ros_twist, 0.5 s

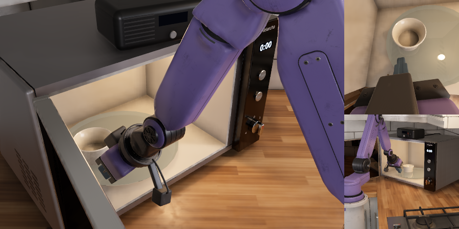R 482 -304 62, 52 -41 -75, -61 -79 0, 0. Camera 353 194 516, 1 -84 -55, -100 -2 1

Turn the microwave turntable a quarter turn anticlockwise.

twist: {linear: {x: -0.107, y: -0.030, z: 0.000}, angular: {x: 0.01, y: 0.00, z: -0.13}}
gripper: {position: 0.000}
